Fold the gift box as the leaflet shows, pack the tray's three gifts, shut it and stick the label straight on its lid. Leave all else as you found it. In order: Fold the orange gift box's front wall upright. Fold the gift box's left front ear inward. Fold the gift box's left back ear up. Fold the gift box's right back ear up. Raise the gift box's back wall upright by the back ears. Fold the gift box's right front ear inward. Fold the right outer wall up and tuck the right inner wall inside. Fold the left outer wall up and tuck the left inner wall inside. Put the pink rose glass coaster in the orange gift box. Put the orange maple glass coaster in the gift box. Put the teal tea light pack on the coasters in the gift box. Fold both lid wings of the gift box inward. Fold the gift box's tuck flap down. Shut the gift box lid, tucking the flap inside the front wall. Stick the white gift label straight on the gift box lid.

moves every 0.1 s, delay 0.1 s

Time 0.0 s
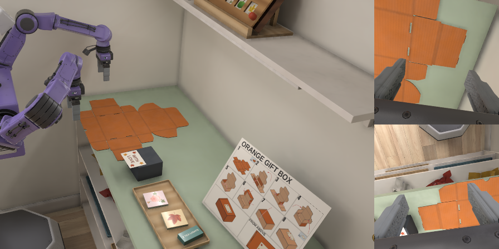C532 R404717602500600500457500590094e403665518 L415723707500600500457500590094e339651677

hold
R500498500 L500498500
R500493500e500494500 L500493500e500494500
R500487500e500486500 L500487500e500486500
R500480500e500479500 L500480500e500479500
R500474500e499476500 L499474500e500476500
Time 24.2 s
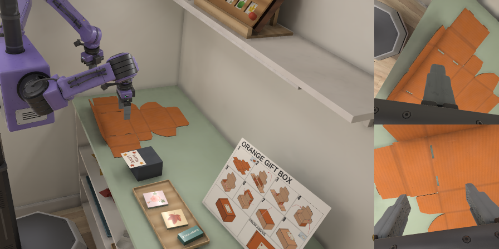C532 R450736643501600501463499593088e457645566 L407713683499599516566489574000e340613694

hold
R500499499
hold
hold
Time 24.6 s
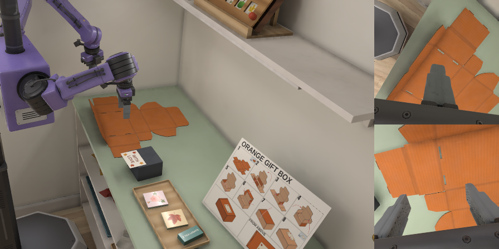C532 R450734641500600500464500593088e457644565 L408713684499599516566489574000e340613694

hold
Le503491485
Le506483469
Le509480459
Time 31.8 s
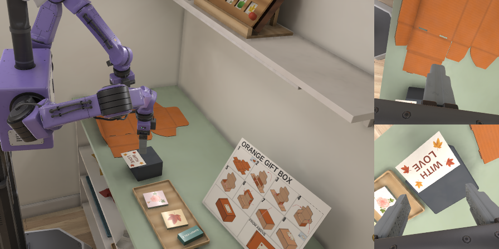C532 R476735585500600500489500599088e465644513 L446713637502599516582489556000e380604642

B501499564
B501499559
R500500499 B501499552
B501499546
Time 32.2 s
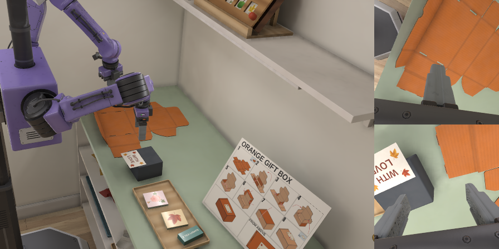C532 R471735606500600500471500596088e473644532 L431713652500599516571489570000e366604644

B501499540
B501499533
R501500499 L501500499 B501499526
B500499518
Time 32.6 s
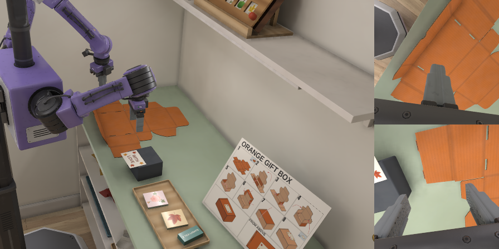C532 R465735618500600500460500592088e476644544 L421713659498599516562489577000e358604644

B500499511
L501499499
R500500499
hold
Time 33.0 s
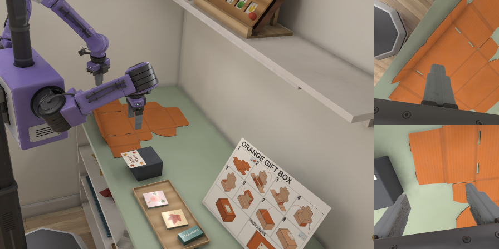C532 R464735621500600500458500591088e476644546 L419713661497599516560489579000e357604644

hold
hold
hold
R494507516500501500500 L489508509500500499500 B500500500
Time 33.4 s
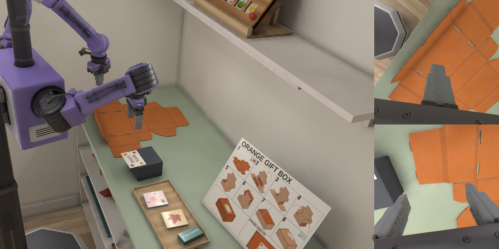C532 R464735621500600500458500591088e476644546 L419713661497599516560489579000e357604644

R489515533 L478517518500500498500
R484521547500502500500e486519547 L468525527500499497500
R482522552e482524549 L465528530501499497500
R481523553500502500500e478527548 L464528530501499497500
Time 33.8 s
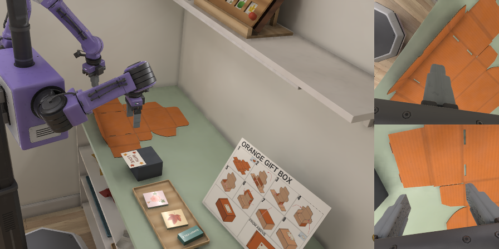C532 R460741636500600499460501592088e472650561 L409721670500599516559487580000e354604648

R481524552501502500500e474530547 L464527528501499497500
R482527550501502500500e471535544 L465527528
R483531548501502500500e468540541 L465529528501500498500
R486535541 L469533528501500497500
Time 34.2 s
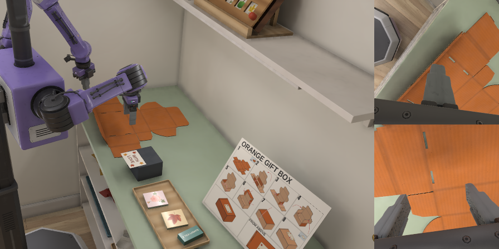C532 R454751654500600499462501593088e462662579 L397731681504599516558485580000e353606654

R488537534501502499500 L474537526501499497500
R491534525 L483542522501499498500
R494529518 L491546518502499498500
R498521510 L497546514
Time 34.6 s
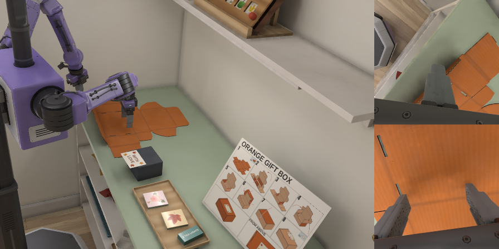C532 R450764665500600499464501593088e451676588 L389747690507598517557482580000e365614660

R500516504501500500500 L501543511
R500512501 L503536507
R499510500 L507528506500499499500
R499510499 L521521511498493497500
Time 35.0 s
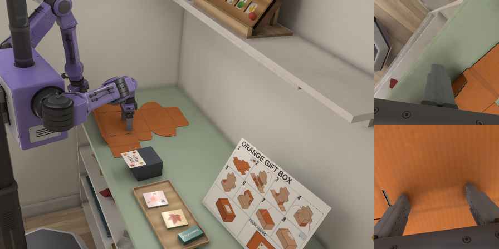C532 R450767666500600500464500593088e448680589 L390761693508598518556481580000e380626663

R498512499 L536515517495488496500
L536507515494487496500
L526499510493489497500
L518494504493490497500
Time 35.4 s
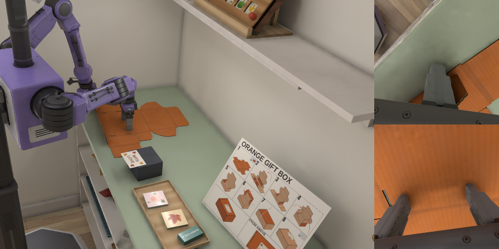C532 R450767666501600500464500593088e448680589 L401764697510599512543485589000e374631674

L516493504492491497500
L517494503492491497500
L517495504492491498500
L517495503492491499500
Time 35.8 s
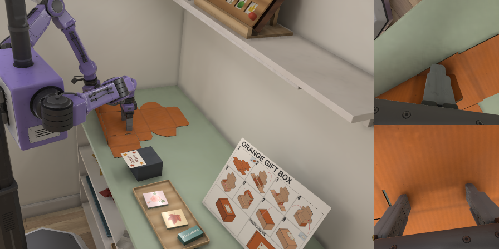C532 R450767666501600500464500593088e448680589 L407762698512599504531493595000e365633681

L516496502492491499500
L514497497492491499500
L512499492492492499500
L511499488492492499500
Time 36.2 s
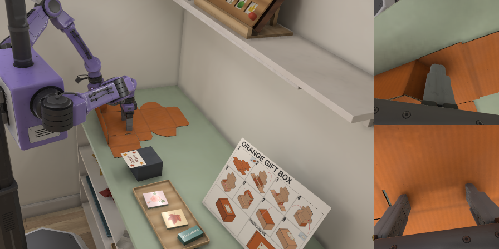C532 R450767666501600500464500593088e448680589 L412760696513599495520502598000e361636685

L511500486491491499500
L520500481490488499500
L527501477488485500500
L522503480489486500500
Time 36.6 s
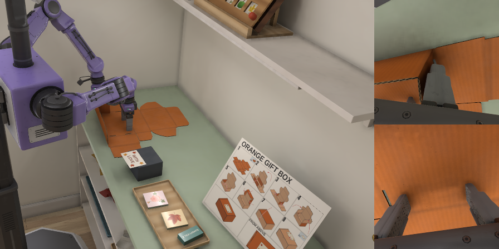C532 R450767666501600500464500593088e448680589 L418760689515598485506515599000e362639686

L509505485489489500500
L499506490490491499500
L495506491491491499500
L493507491492488501500
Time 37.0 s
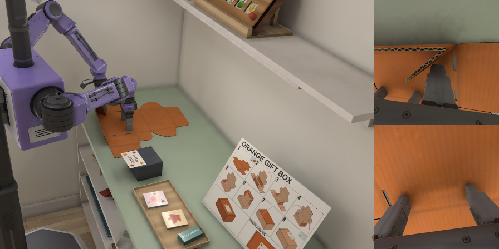C532 R450767666501600500464500593088e448680589 L419761684518595475492527596000e360643689

L493507490493485503500
L494505491494483504500
L498502494495484505500
L504498507499489504500
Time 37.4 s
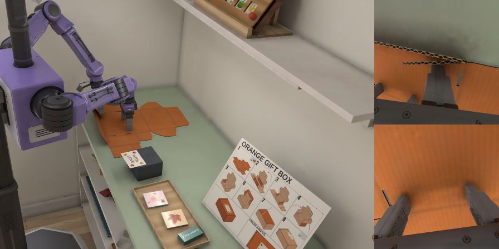C532 R450767666501600500464500593088e448680589 L417763680519594471472533590000e359643689

L509495522503494503500
L509493531505498502500
L506493534506500502500
L501494540507500503500
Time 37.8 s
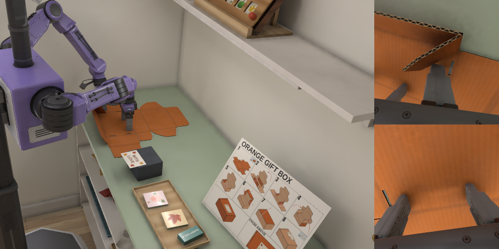C532 R450767666501600500464500593088e448680589 L419760689517596477466528590000e362641687

L501495548508500505500
L511499551508500507500
L525504551508500508500
L537507547509500508500
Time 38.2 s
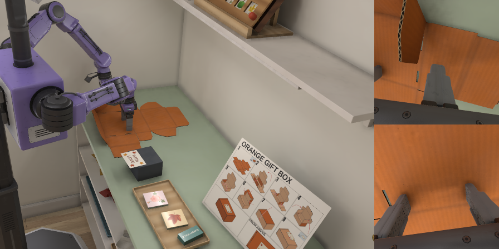C532 R450767666501600500464500593088e448680589 L423759707510599487465516592000e368644686

L542508544509500508500
L541510539508500507500
L536512533507500505500
L525516521505500503500
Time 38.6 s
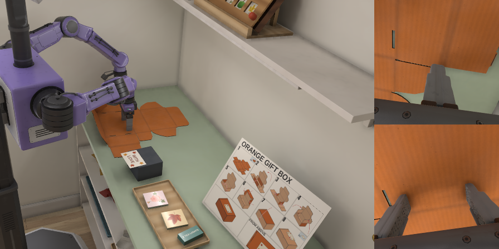C532 R450767666501600500464500593088e448680589 L438762721501600497464503593000e383659682

L515519509
L507517502
L503512500501500500500
hold
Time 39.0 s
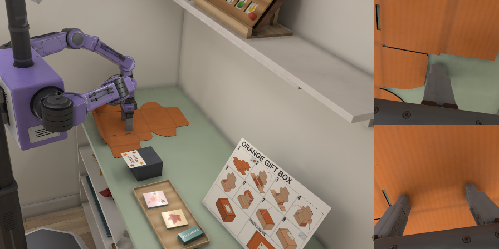C532 R450767666501600500464500593088e448680589 L442767723500600500464500593000e387667680

hold
hold
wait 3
L501503501
L500503501
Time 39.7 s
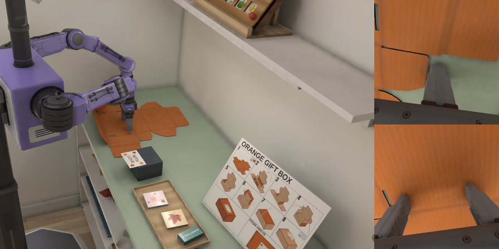C532 R450767666501600500464500593088e448680589 L442768723500600500464500593000e387667680

hold
hold
hold
L503503500
L505503498
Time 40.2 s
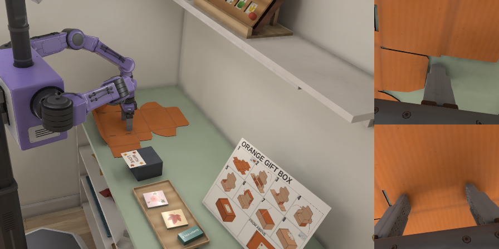C532 R450767666501600500464500593088e448680589 L442768723500600500464500593000e387667680

L506503496
L506503496499500500500
L504501497495500498500
L503498499491500496500
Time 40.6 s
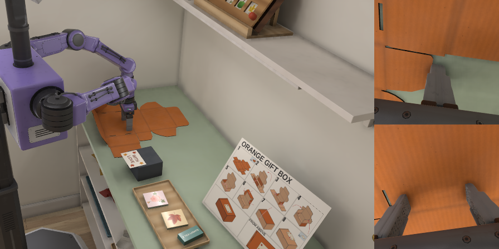C532 R450767666501600500464500593088e448680589 L443768722500600499464501593000e387668680

L503494498486500494500
L503489497484500493500
L504485496483500493500
L505482493484500493500
